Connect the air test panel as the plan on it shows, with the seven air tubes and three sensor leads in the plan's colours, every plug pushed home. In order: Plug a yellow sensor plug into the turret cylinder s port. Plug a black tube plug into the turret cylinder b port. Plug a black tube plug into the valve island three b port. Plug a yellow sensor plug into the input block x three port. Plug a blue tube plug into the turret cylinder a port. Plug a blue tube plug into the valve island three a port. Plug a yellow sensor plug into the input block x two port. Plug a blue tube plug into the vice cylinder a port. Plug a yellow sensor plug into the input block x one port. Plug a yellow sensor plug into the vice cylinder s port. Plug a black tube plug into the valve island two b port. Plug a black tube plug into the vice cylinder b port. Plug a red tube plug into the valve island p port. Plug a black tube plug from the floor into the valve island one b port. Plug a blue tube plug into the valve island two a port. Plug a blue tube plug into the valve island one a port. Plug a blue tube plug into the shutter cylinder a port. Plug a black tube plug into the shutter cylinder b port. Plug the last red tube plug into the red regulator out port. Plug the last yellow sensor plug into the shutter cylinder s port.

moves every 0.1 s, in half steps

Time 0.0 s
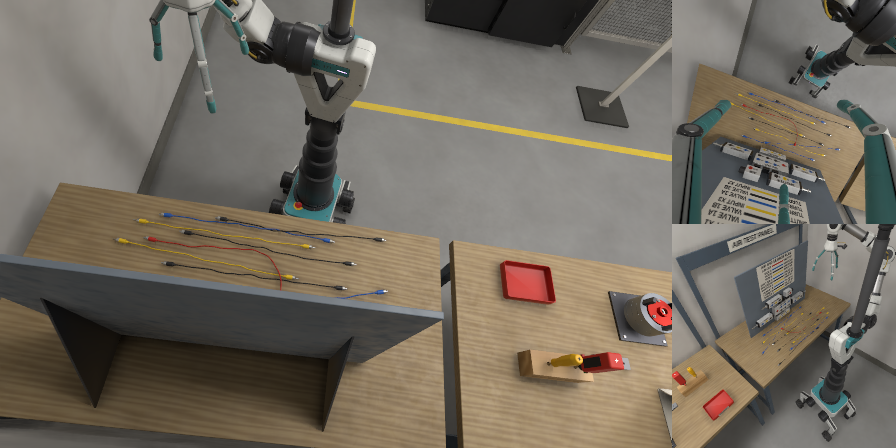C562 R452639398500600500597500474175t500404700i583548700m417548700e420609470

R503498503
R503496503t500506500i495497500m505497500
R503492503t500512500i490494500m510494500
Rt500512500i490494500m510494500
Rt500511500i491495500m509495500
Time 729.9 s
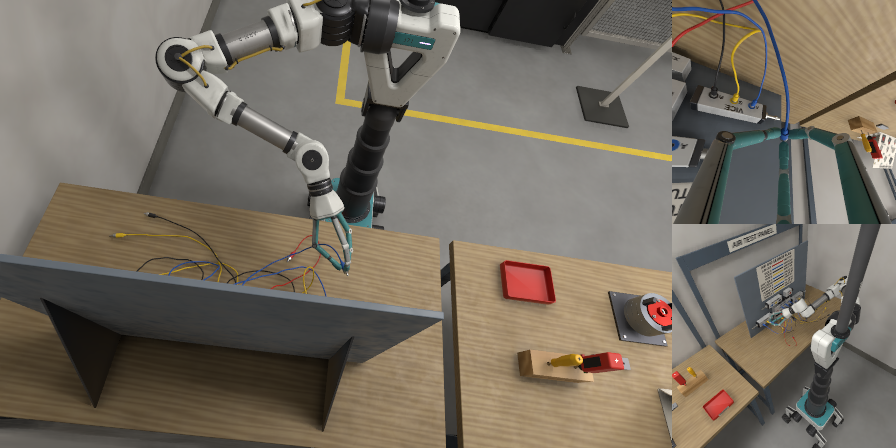C562 R532728333533565432592461508012t500489700i508508698m486508700e433664428

R443458477500540500500
R442470471501538502500e499484498
R441480467501538502500
R441488461502536501500
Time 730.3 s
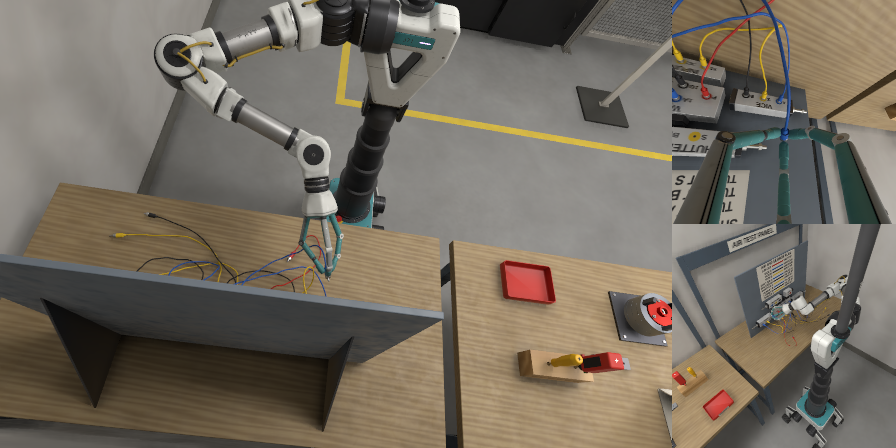C562 R521723327516565426591462486012t500489700i508508698m486508700e432661427

R440496457502534501500
R439502455502530501500
R441508454502528501500
R443510454504528501500
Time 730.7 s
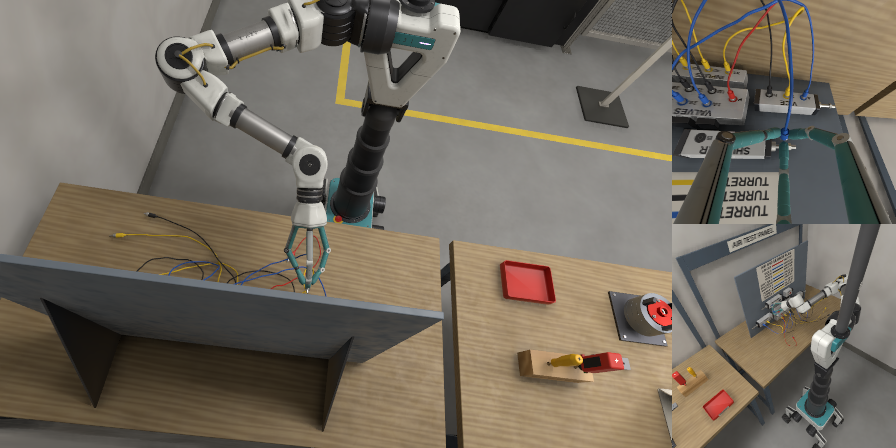C562 R509724319503567426587462470012t500489700i508508698m486508700e434661425

R448510455504526501500
R459508464502520501500
R470504475500514500500
R484502488500508500500
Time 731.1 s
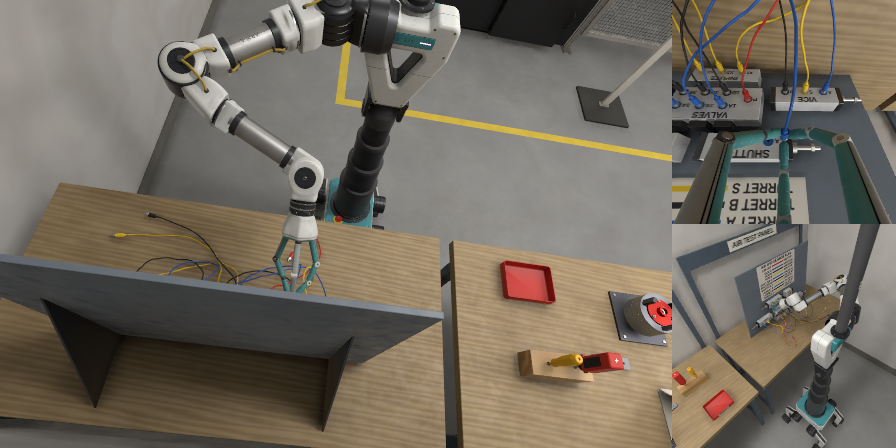C562 R501726313494568427583463459012t500489700i508508698m486508700e435662422

hold
R500498500501502502500
hold
R502496501
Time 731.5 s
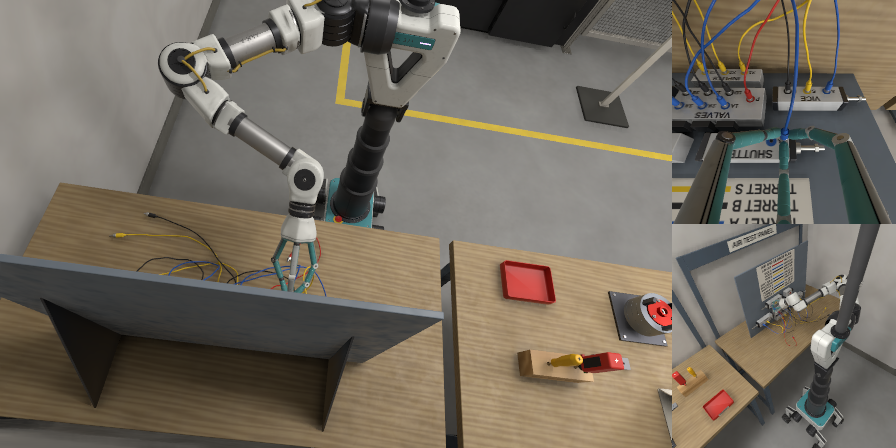C562 R500726312493568427583463458012t500489700i508508698m486508700e436662421

hold
hold
R486500494502498499500
R470502488504494499500e487486520
R461502480504494499500
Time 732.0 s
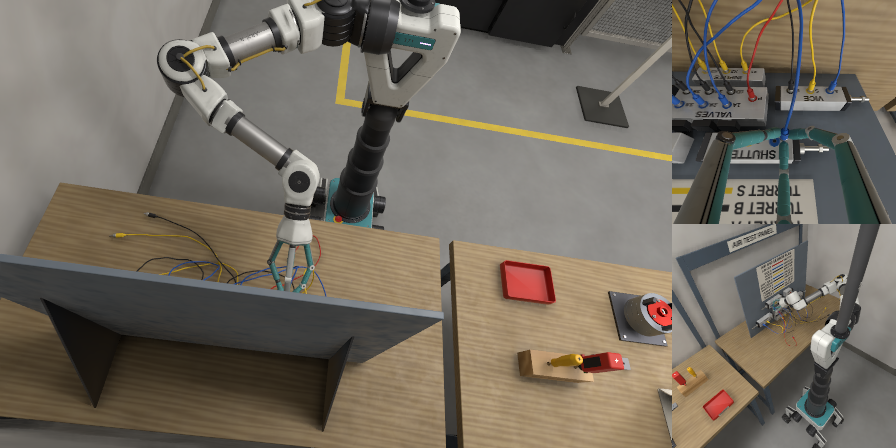C562 R498726311494569428583464458012t500489700i508508698m486508700e435661422

R462502477504494499500
R477500477
R490498478
R499496484
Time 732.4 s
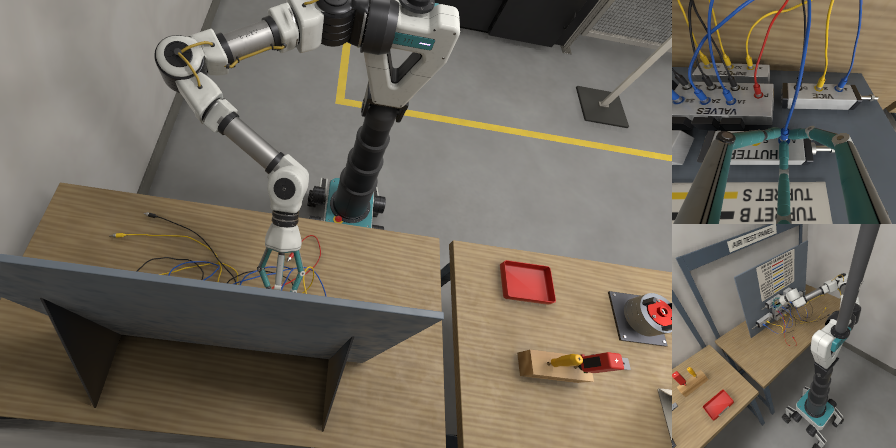C562 R493727307496570429584464460012t500489700i508508698m486508700e434659424

R502496487
R503496489
R501496489
R502496491
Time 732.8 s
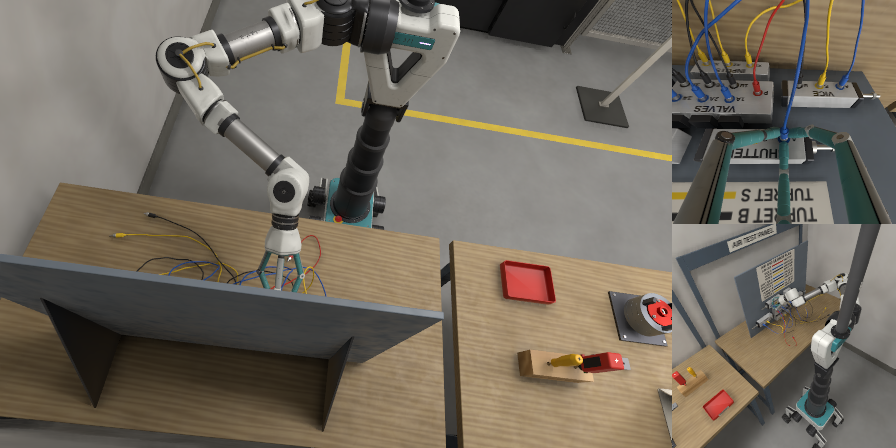C562 R493727305496571429584464460013t500488700i509507698m486508700e435659422

hold
hold
hold
hold
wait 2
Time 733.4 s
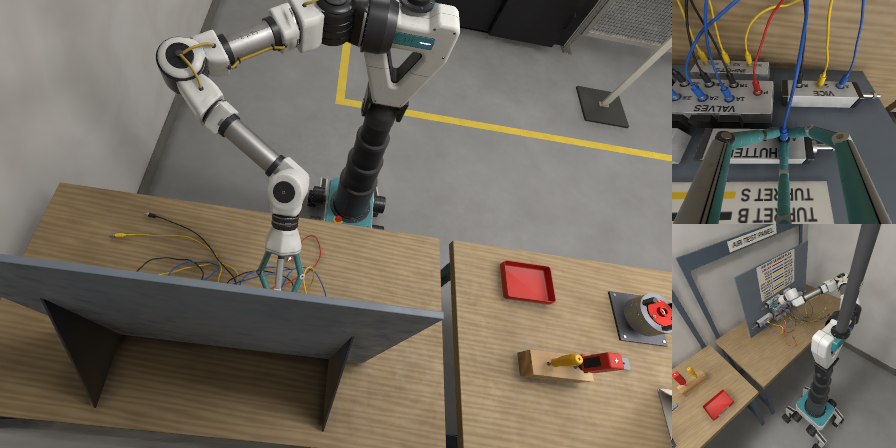C562 R493727305496571429584464460013t500488700i510506698m486508700e435659422

R501498496494500502500
R501500498488500501500
R502502499478500502500
R501504502470500502500
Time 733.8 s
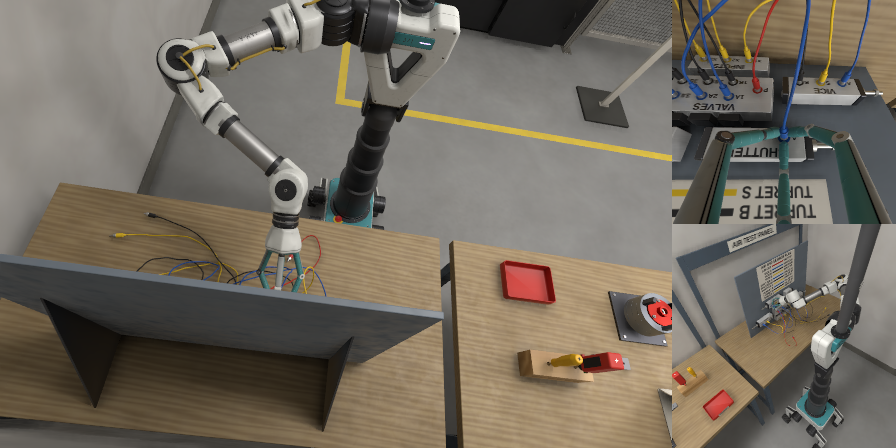C562 R493727305496565424585462463013t500488700i510506698m486508700e435661423

R501506504461500503500
R501506504459498501500
R503506503457498502500
R503506503459498501500e498546528
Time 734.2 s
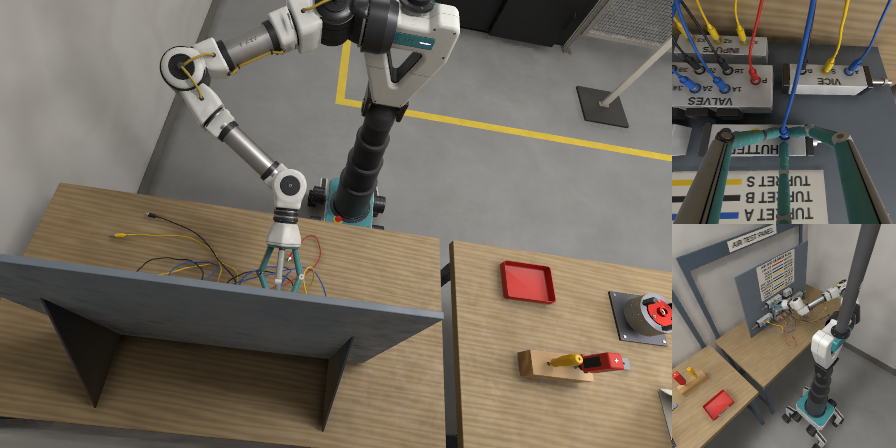C562 R493727305495549413585456471013t500488700i510506698m486508700e433670429

R504508505463498502500
R504506505469498501500
R505504503475498501500
R505502503484500501500
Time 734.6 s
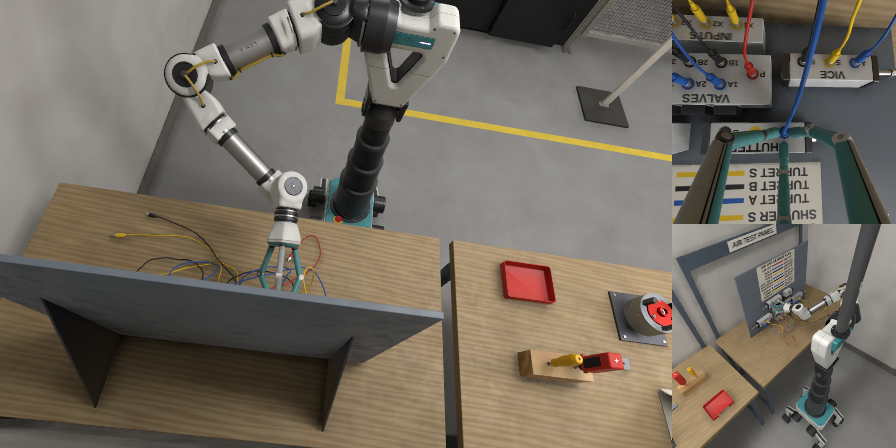C562 R493727305496530405586452481013t500488700i510506698m486508700e433676431

R504500501490500501500
hold
hold
hold
Rt500508498i493491497
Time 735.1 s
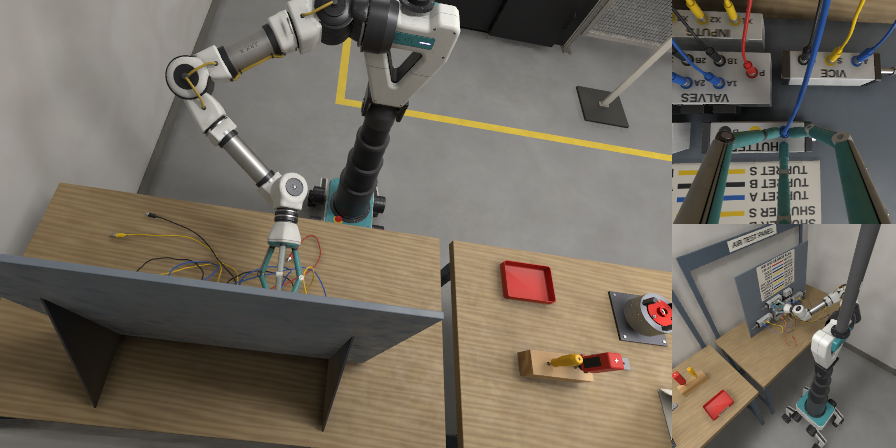C562 R493727305495527404586452482013t500488700i510507698m486508700e434678432

R505498503t500503499i498497499
R504504513t500499500i501500500
R505512524t500499500i501501500m499501500
R504514528t500498500i502500500m498501500
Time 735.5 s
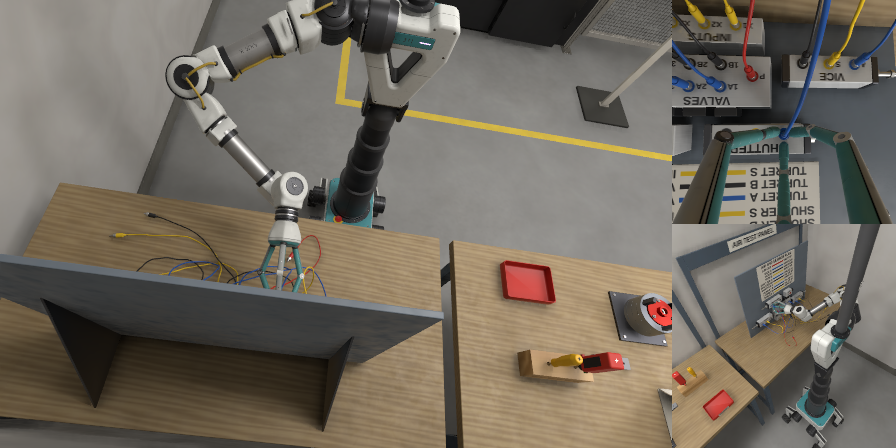C562 R493729306496527404586452482016t500487700i511508698m486508700e434678432

R503510524
Rt500497500m501500500
hold
Ri501500501
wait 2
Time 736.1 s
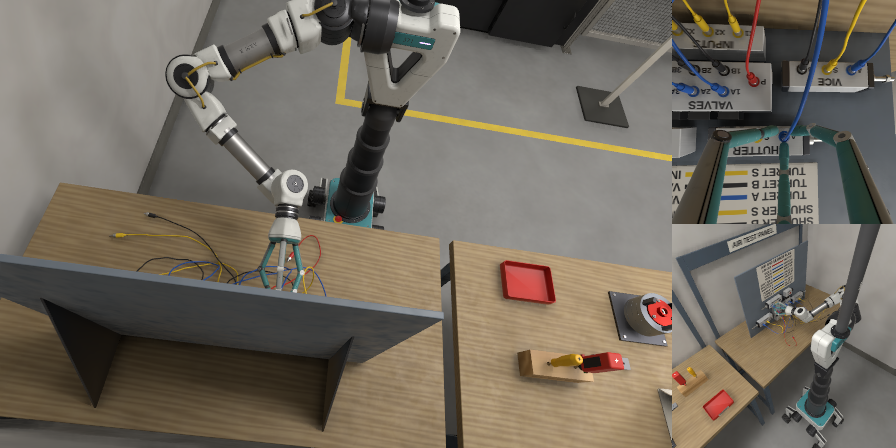C562 R493730309496527404586452482019t500484700i513508699m486509700e433679434

Rt500516496i483490493m517490493
hold
R503498503t500515497i487492495m517490493
Rt500515496i483491492m517490492
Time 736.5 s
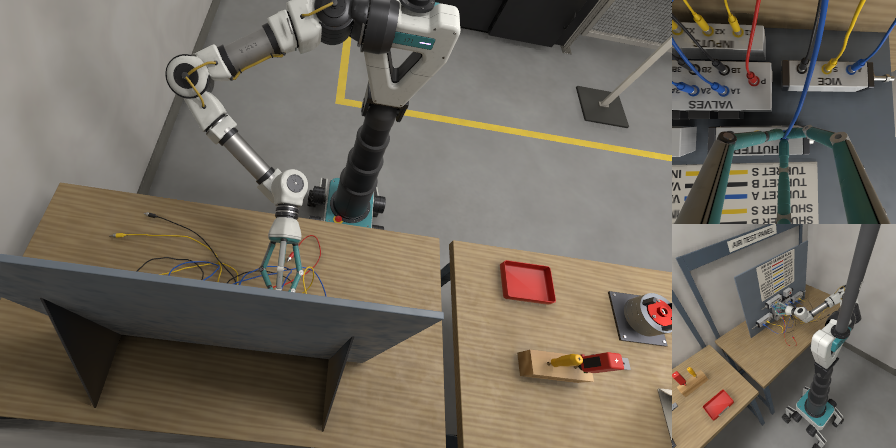C562 R493730309496527404586451482004t500493699i507504697m491505698e433679434

Rt500515495
Ri483489491
Rt500513495
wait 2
R504494501
R504490501
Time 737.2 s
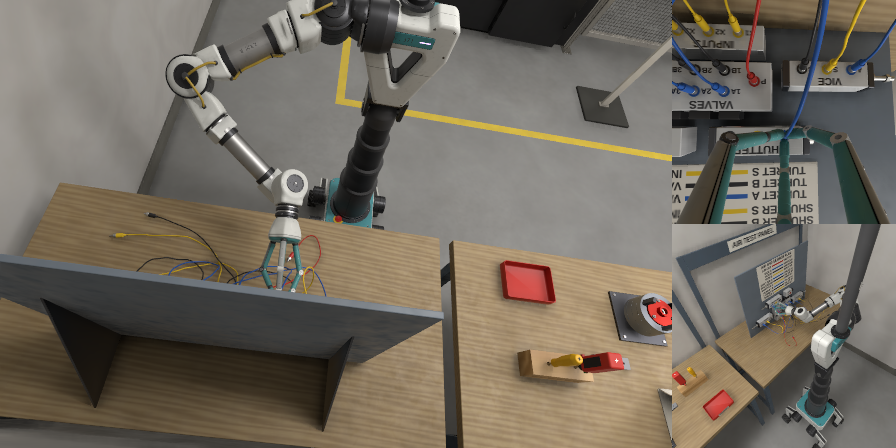C562 R493730309496527404586451482003t500494699i507505697m491506697e433679434

R503486497
R502488493
R501490487
R501494483
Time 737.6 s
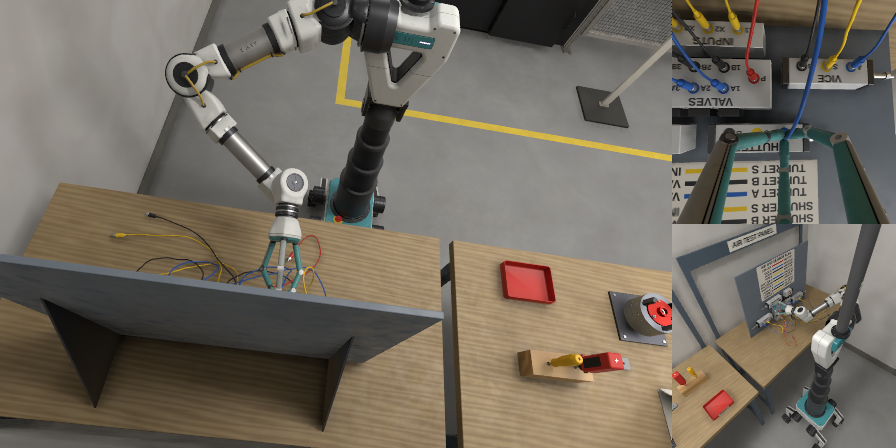C562 R493728309496527404586451482003t500495699i506504697m492505697e433678434

R500496479
R499498475
R498498471
R501496473
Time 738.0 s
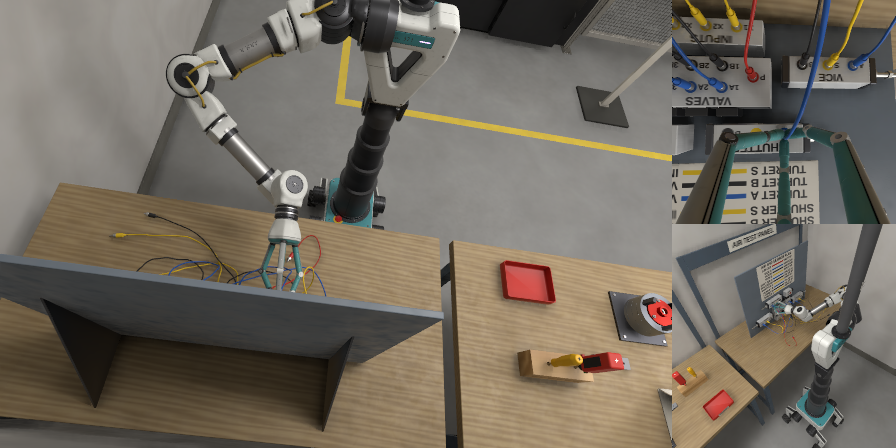C562 R493728308496527404586451482002t500494699i507504697m492505696e433679433

hold
R499496475
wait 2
R500496485
R500498494e496490501
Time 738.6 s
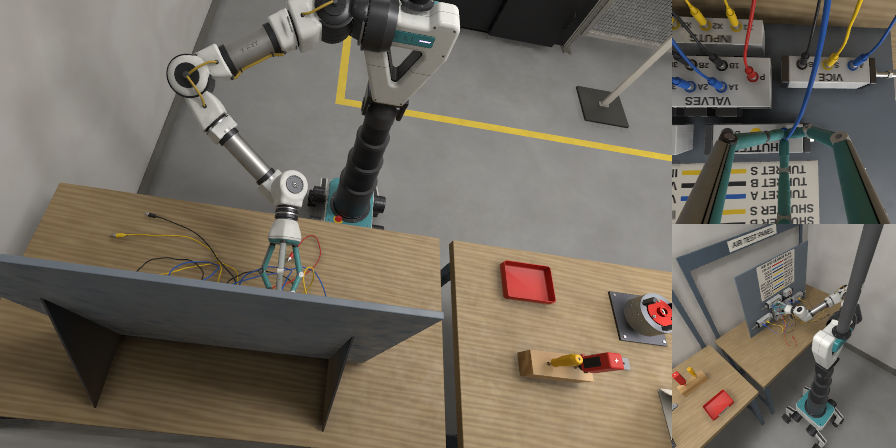C562 R493728308496527404586451482002t500494699i507503696m492505696e434679433

R502498501e493490506
R502498508
hold
hold
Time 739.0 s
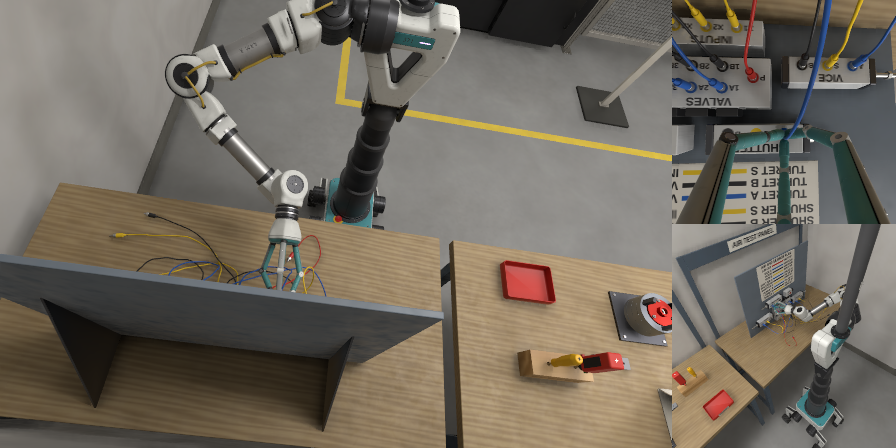C562 R493729308496527404586451482003t500494699i507504697m492505697e433678433

R504496505
hold
hold
Rt500487501i509505503m493503503
Rt500482501i513507504m490505504
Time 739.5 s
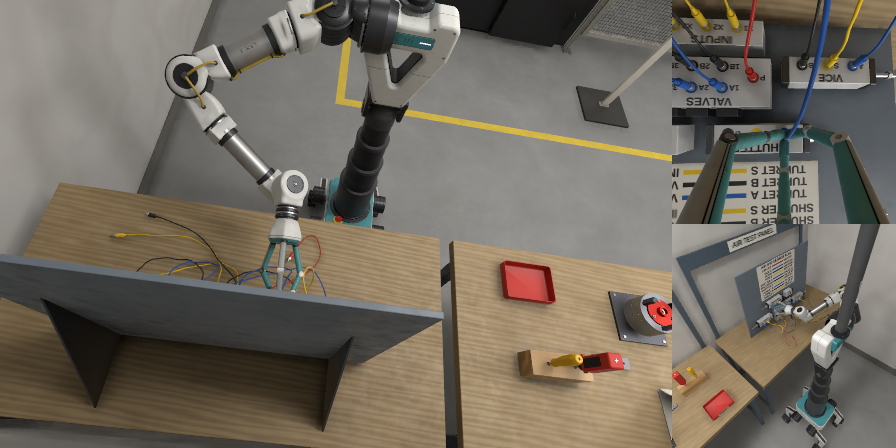C562 R493729308496527404586451482004t500493699i507504697m491505697e433678433

Rt500481501i514508504m488506504
Rt500496500i505503501m495503501
R502488506t500503500i499499499m501500499
R504472513t500505500i497498499
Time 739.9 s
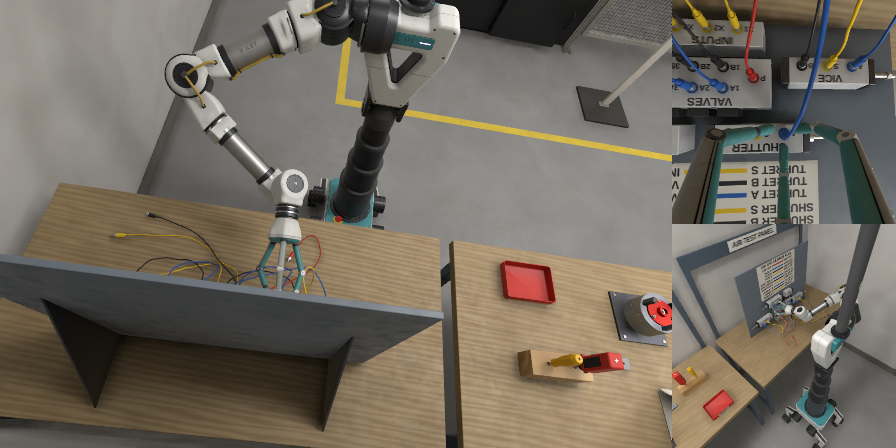C562 R493728309496527404586452482029t500479699i519510700m482510700e433678433

R504452522508502500500
R506438529518504499500
R505434534530506498500
R502440537539508497500
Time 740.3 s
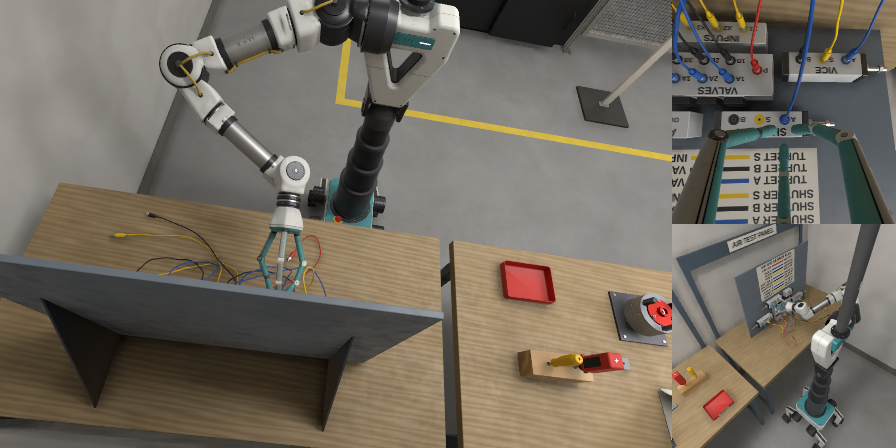C562 R493720313494536407585453476026t500481700i517509700m483510700e431672436

R493454541541514497500
R478472548537522498500
R461490555529532498500e494468502
R444508558520540498500
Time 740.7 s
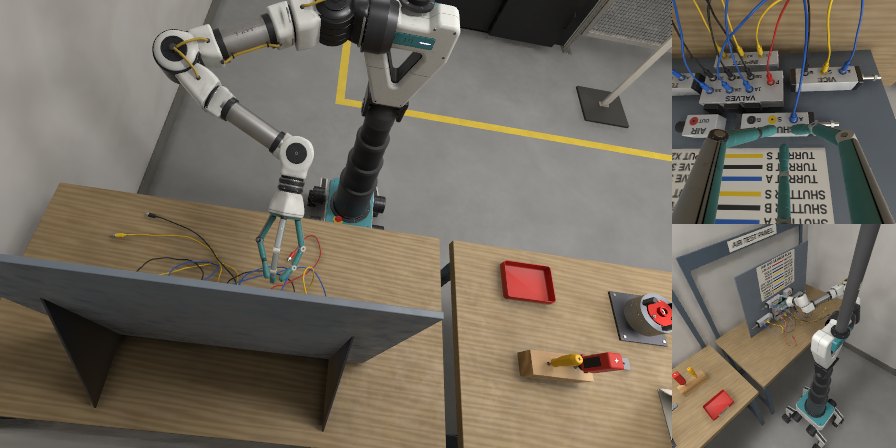C562 R489716321485555418580458458025t500481700i517509700m483510700e429665436

R433520557512544499500
R427526556508546500500
R425528557504548501500
R424530555504548501500
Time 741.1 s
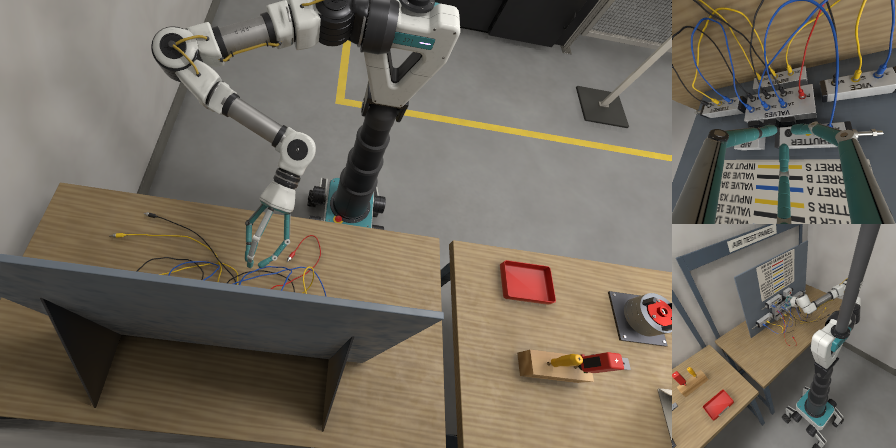C562 R475720331465560428566460436025t500481700i517509700m483510700e429665437

R424530555504548499500
R424530553504548499500
R422528554504548499500e497502511
R424530553504548499500e495500512
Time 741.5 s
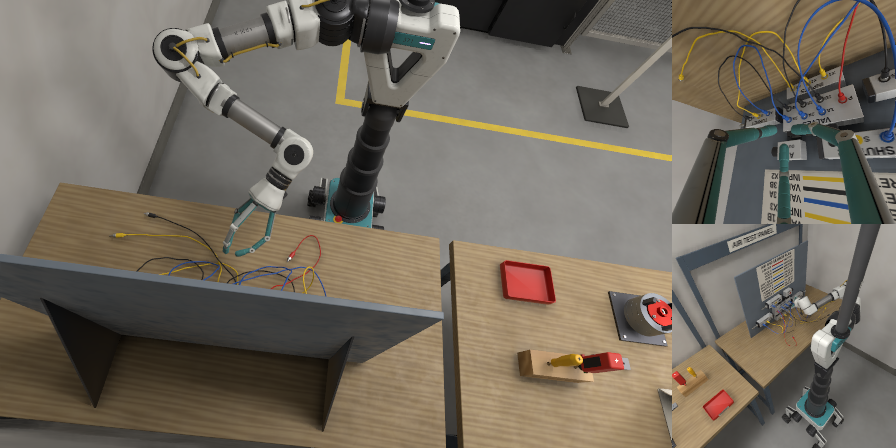C562 R462725340449561439547461421025t500481700i517509700m483510700e428667439

R424530553504546499500e496500514
R424530553504546499500e496500514
R422528554504548499500
R419528552504548499500
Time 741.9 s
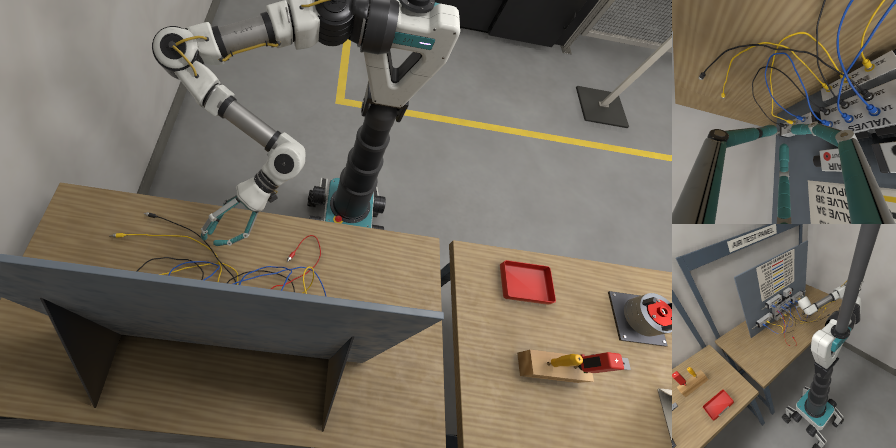C562 R445732351434563459520463409025t500481700i517509700m483510700e428667441

R421528552503548497500
R419528552503546497500
R419530552503546497500
R419528552501546498500
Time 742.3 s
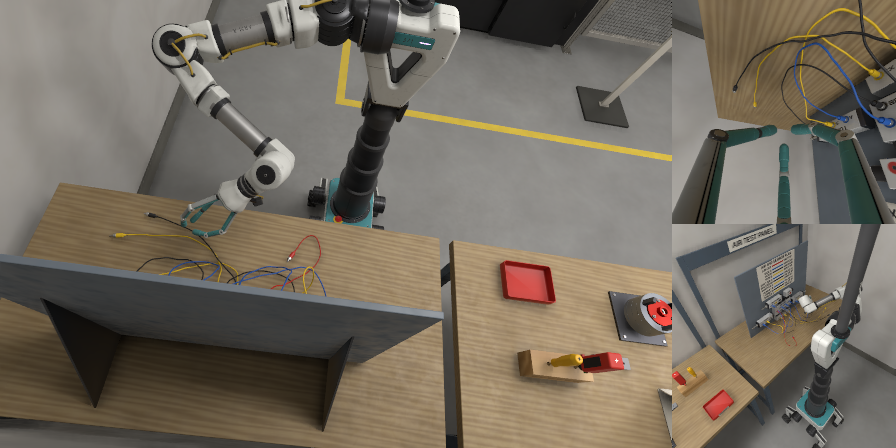C562 R431738361427565480494465407025t500481700i517509700m483510700e427667443

R419530550501546498500
R417532553501546498500
R415538553501546498500e496494514
R412548556501544498500
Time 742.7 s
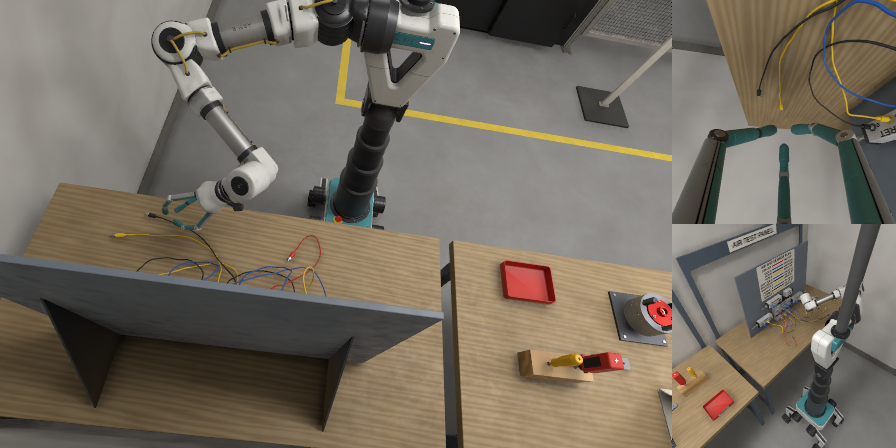C562 R416744372426567501468466412025t500481700i517509700m483510700e426667446

R412560556501540498500
R412574556501534496500
R420586554499528498500
R425592550499520498500
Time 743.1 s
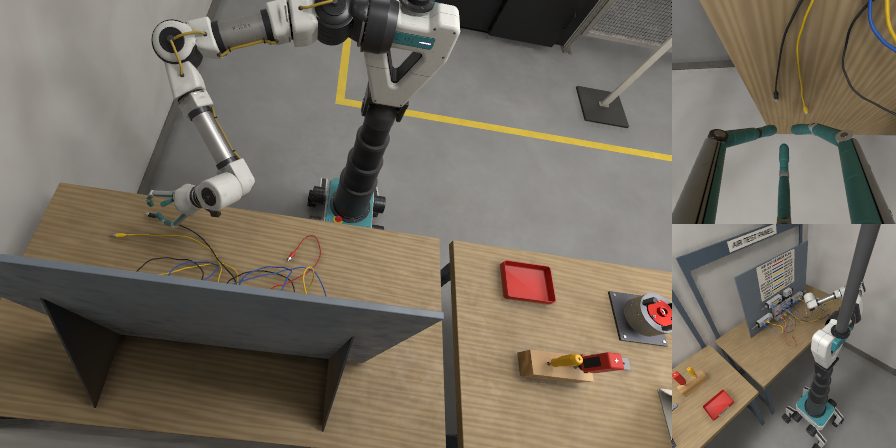C562 R400757382429568518448467421025t500481700i517509700m483510700e426669448

R437594543499514498500
R450586535
R465570529
R477550521
